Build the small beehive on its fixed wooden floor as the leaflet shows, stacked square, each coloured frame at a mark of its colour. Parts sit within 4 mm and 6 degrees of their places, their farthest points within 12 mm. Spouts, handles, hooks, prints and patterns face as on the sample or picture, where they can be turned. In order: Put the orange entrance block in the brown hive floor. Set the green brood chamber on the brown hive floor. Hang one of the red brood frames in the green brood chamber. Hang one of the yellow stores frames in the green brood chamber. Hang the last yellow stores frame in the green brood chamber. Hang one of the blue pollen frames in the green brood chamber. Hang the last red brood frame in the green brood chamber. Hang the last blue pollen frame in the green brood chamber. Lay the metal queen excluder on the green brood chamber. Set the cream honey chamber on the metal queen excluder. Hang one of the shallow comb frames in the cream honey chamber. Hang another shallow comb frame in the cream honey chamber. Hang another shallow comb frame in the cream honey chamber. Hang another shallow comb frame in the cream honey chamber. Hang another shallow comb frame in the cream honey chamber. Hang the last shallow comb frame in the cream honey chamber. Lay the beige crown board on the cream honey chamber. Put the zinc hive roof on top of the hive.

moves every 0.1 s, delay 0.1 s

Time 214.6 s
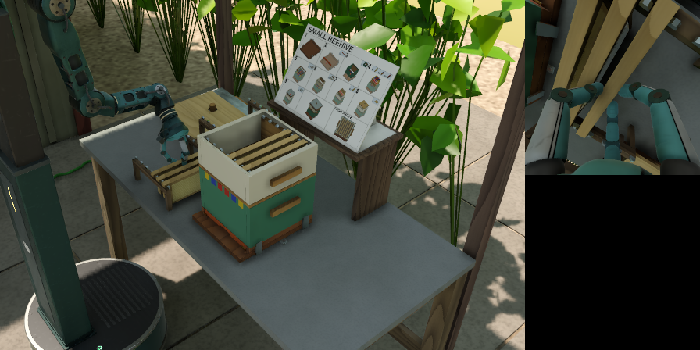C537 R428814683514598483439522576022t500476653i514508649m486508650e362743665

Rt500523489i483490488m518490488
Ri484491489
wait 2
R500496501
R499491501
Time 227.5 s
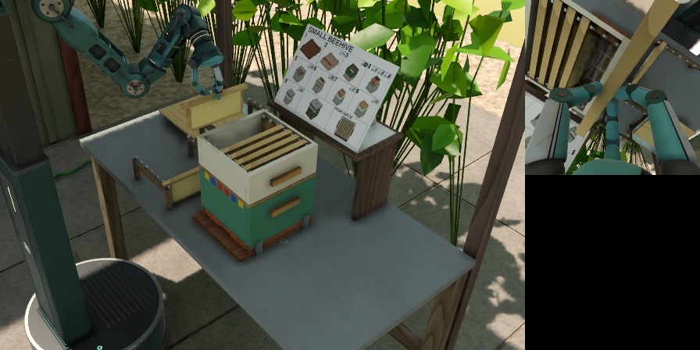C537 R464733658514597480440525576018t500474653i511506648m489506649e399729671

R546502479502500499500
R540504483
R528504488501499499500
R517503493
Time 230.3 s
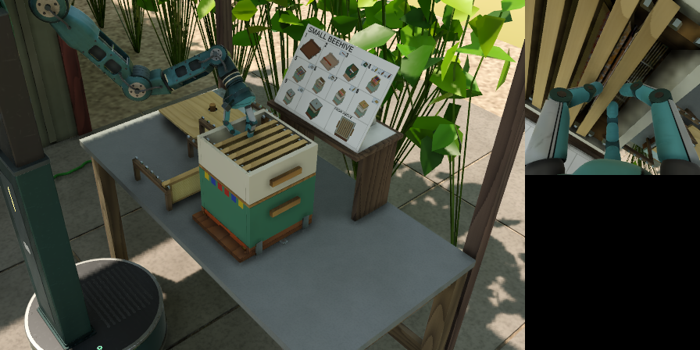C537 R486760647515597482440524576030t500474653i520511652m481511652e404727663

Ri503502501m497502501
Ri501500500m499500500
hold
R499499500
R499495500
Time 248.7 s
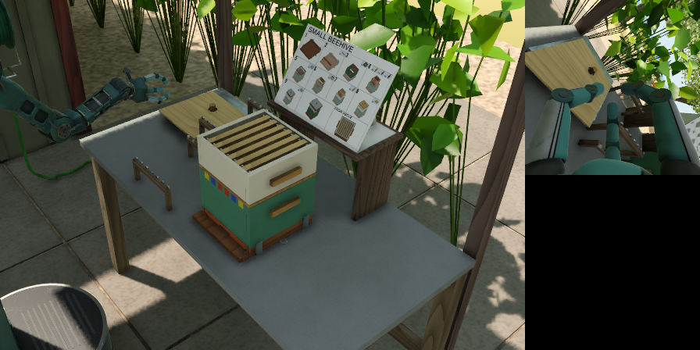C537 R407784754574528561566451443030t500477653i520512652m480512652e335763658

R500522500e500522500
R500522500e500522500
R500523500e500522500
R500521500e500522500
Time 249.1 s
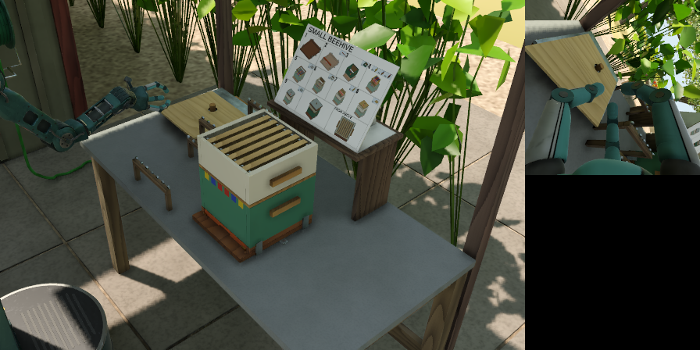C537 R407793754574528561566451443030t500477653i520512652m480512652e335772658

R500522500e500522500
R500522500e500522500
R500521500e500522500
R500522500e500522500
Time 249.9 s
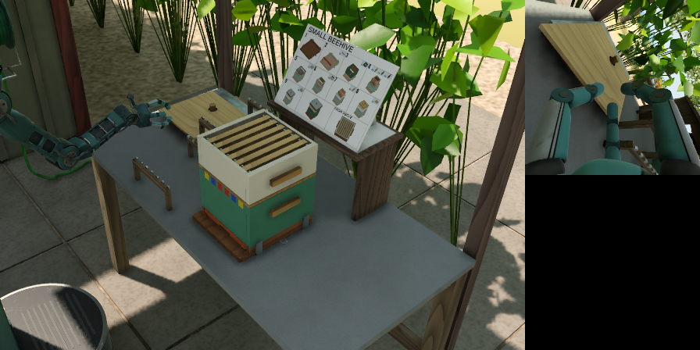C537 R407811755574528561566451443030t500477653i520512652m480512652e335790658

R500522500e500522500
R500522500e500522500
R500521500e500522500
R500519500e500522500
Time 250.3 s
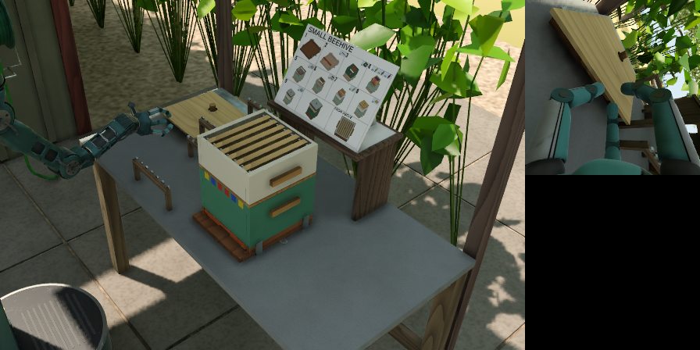C537 R407820754574528561566451443030t500477653i520512652m480512652e335799658

R500516500e500522501
R500511500e500516501
R500508500e500509500
Re500503500
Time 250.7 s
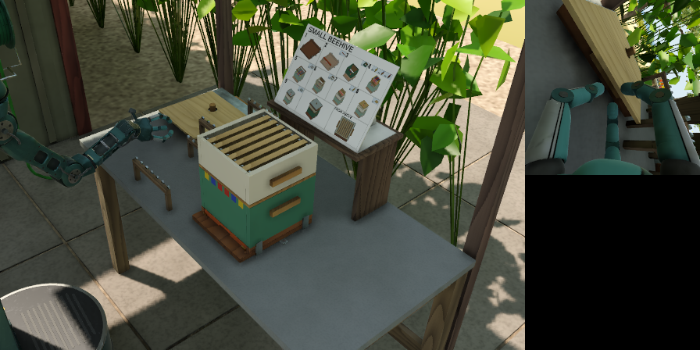C537 R407826754574528561566451443030t500477653i520512652m480512652e336808658

hold
hold
hold
R501502503500501500500
R502503506501502500500
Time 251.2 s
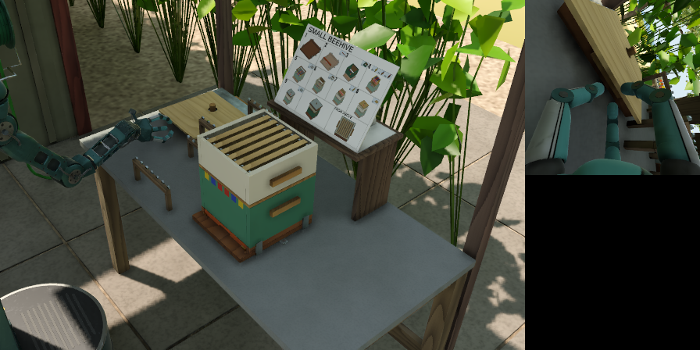C537 R408827754574528561566451443030t500477653i520512652m480512652e336808658

R505503511501502500500
R509503514501502500500
R513502516501502500500
R514502514
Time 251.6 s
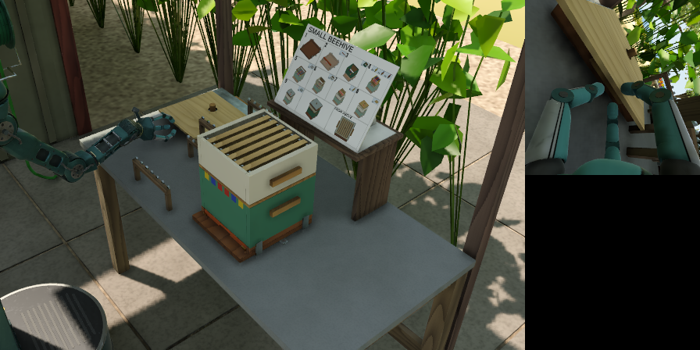C537 R410828759576527559564452440030t500477653i520512652m480512652e337806661

R512501511500501501500
R510500508
R507500505
R504500502
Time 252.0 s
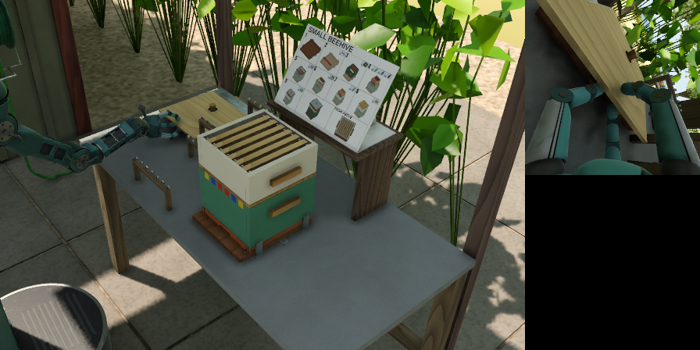C537 R415828764577528558563452439030t500477653i520512652m480512652e342800667

hold
hold
Rt500505500i496498500m503498500
hold
R501500501t500505500
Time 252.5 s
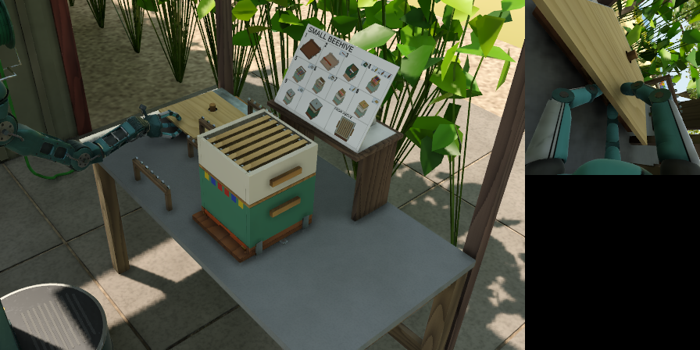C537 R416828764576528558564452439027t500478653i519511652m481511652e342799667

R501500501t500506499i496498500m503498500
Rt500505500i496498501m503498501
Rt500505499i496498500m503498500
Rt500505500i495497500m504498500
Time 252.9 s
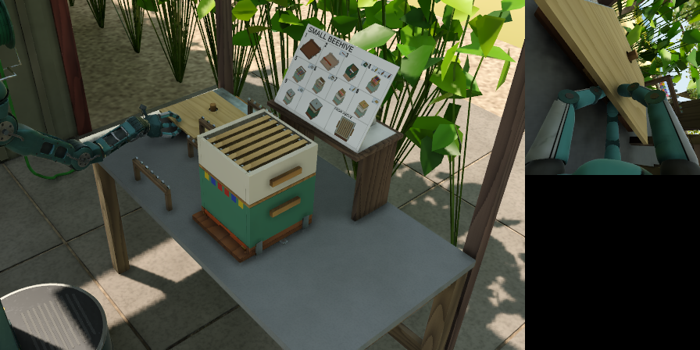C537 R416828764576528558564452439018t500484653i515509653m484509653e343798668

Rt500506500i500500499m505497500
hold
Rt500508499m505497500
Rt500508498m506497499
Rt500508499
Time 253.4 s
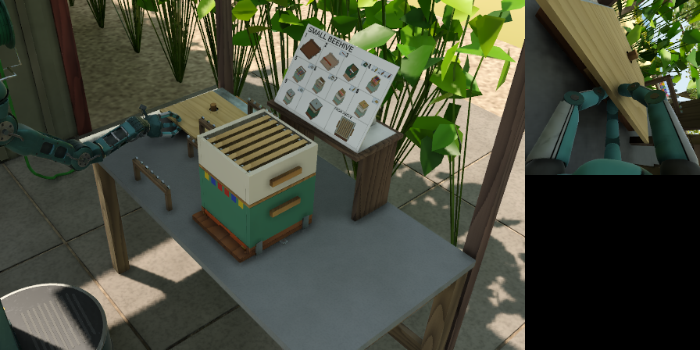C537 R416828764577528558563452439013t500488654i516509653m488507653e343798668

Rm506497500
Rm505497500
Rt500509495i490494495m509495494
Rt500521486i474485483m524486480
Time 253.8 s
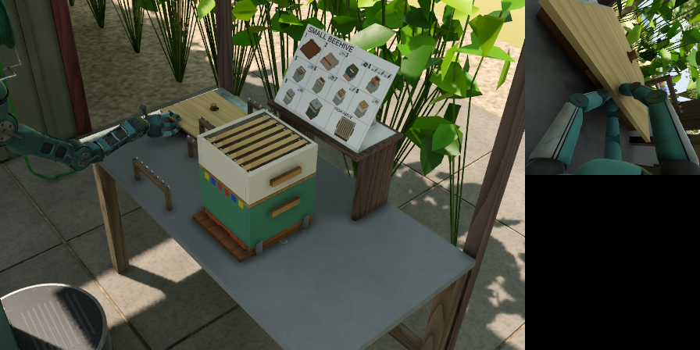C537 R416828764577528558563452439008t500492654i517510653m492504654e343798668

Rt500532475i462478468m535480464
Rt500533474i460477465m536479462
Rt500528479i466480473m531482470
Rt500523484i471483480m527485477
Rt500526481i467481475m530483472
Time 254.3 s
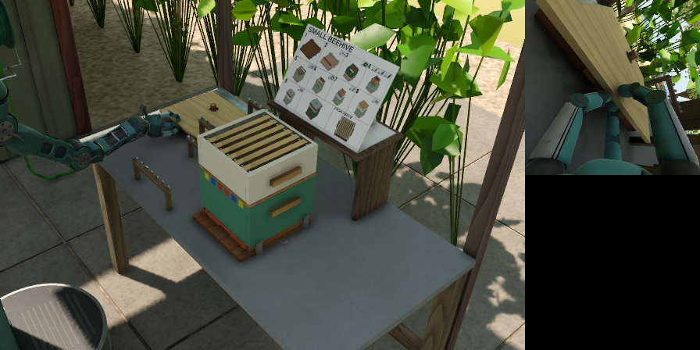C537 R416828764577527558563452439003t500495652i515509651m494503651e343798668

Rt500529478i464479471m533481468
Rt500532475i461478467m535480463
R500498500500500500500
R500495500501500499500
R500489500502500497500
R501481501503500495500t500527480i466481474m531482471
R503472502505500493500t500523484i471483480m526485477
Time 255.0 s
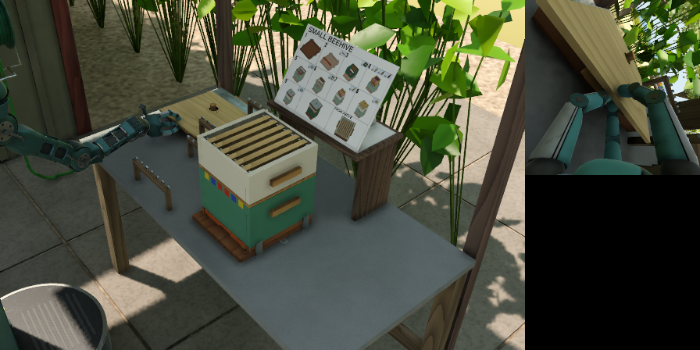C537 R416826764577525558562452438002t500495652i515509651m495503651e342799667

R504464503508500491500t500526481i468481475m530483473
R506460504510500488500t500529478i464479470m533481468
R507459504511500486500t500531475i461478465m535480463
R506460505512500484500i461477464
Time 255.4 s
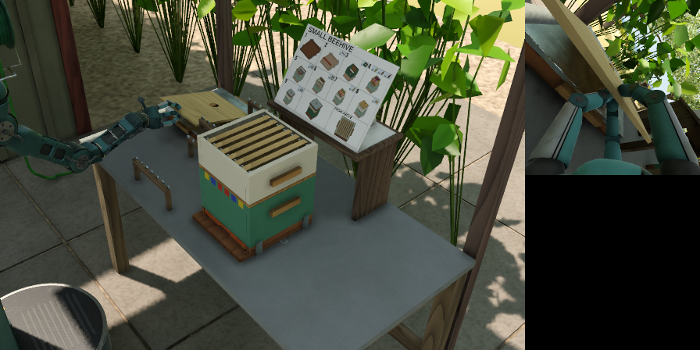C537 R418813765579510560556450434003t500495652i516509653m494503651e341800667

R505462504513500483500i460477463
R504467503512500484500m535480464
R503473501510500487500
R502479501508500489500
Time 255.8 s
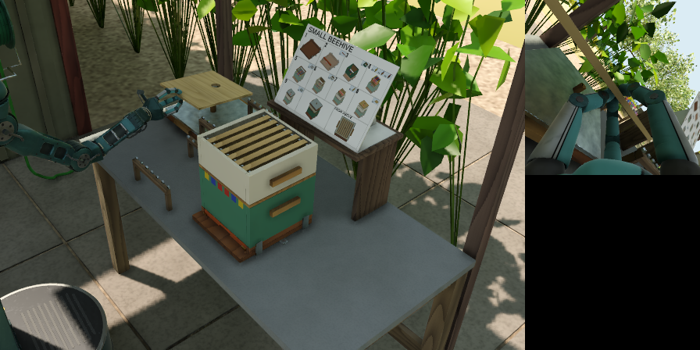C537 R420797767578483560546451426003t500495651i516509653m494503651e342799667

R500486500506500492500
R499492499504500495500
R499495499502500497500
hold
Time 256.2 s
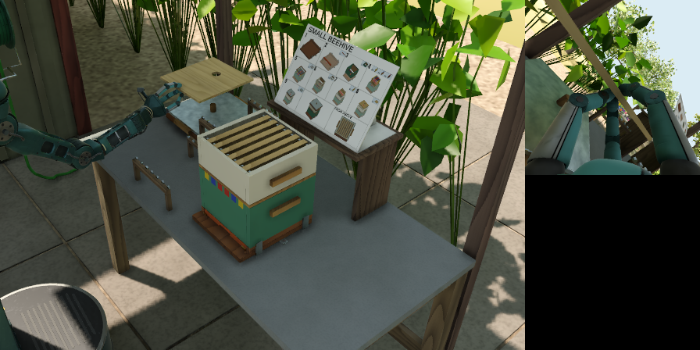C537 R421792768576471558541453422003t500496651i516509653m494503651e343797668

R499497499501500498500
hold
hold
hold
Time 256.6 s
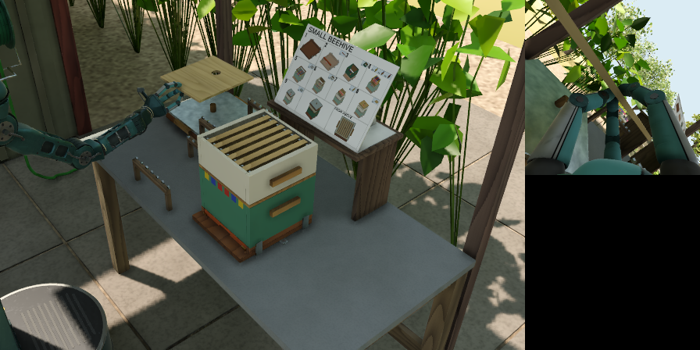C537 R421791768576469557540452422003t500496651i516509653m494503651e343797668

hold
hold
R498497498
R497496498
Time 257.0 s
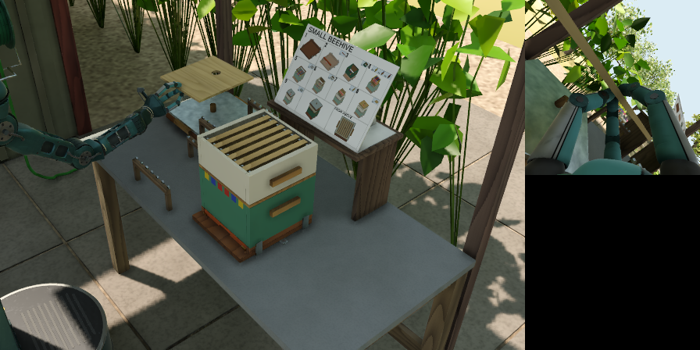C537 R421791768576469557540452422003t500496651i516509653m494503651e343797668

hold
hold
hold
R499494495501499500500
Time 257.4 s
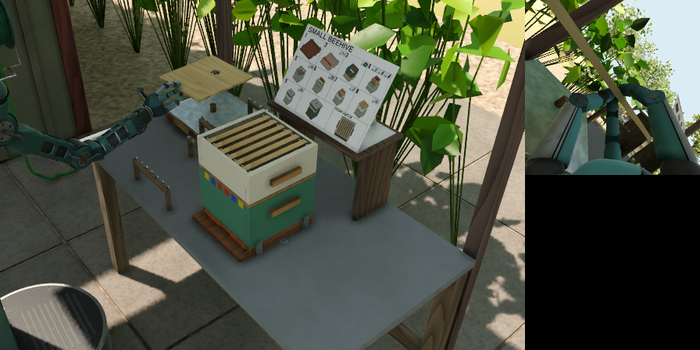C537 R420791767576469557540452422003t500496651i516509653m494503651e343798668

R499489489500499501500
R501484479498500502500
R503481470497501504500
R506479460496503505500
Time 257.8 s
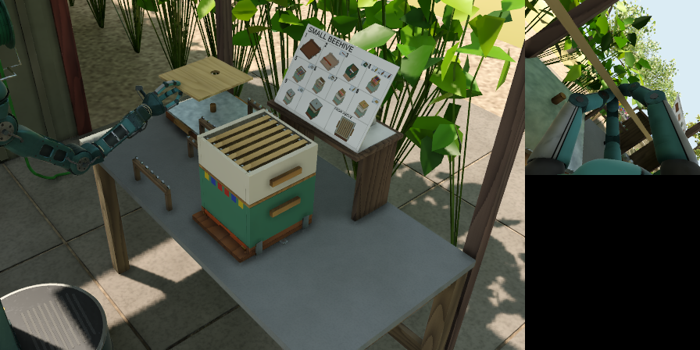C537 R421787762576474559542452423003t500496651i516509653m494503651e342801665

R508476454496504505500
R508474451497505503500
R508473450497505501500
R507473450498504499500
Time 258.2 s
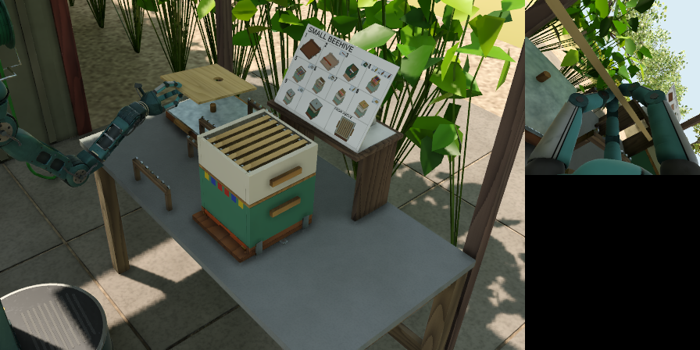C537 R424779743581484556542450424003t500496651i516509653m494503651e341806656

R507473450499503498500
R507473451499502497500
R507473451499502497500
R508473451
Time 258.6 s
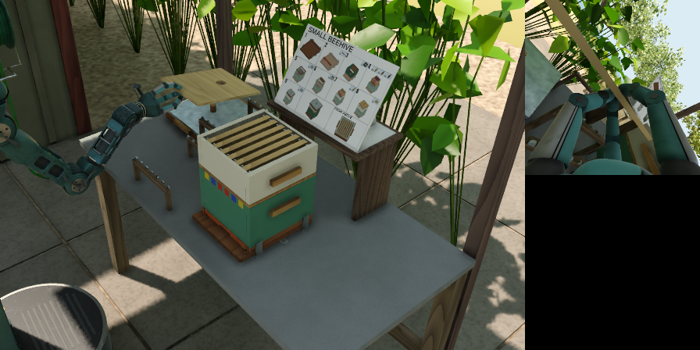C537 R427769722584486553539447425003t500496651i516509653m494503651e343809649

R509474451500501497500
R512475451
R514476451500500497500
R516477451500499498500
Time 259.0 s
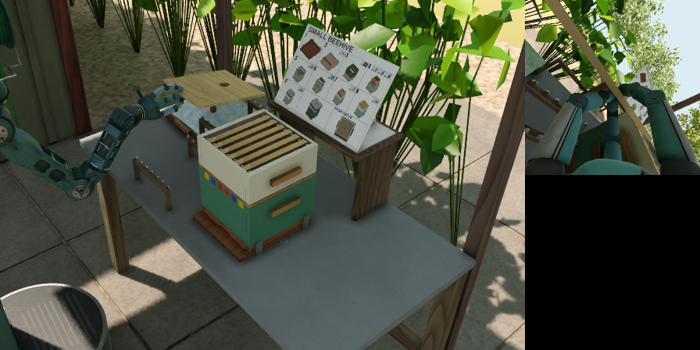C537 R431759702584486552537445425003t500496651i516509653m494503651e349808641

R517479450500499499500
R518481450501498500500
R519483450
R520485450502498500500
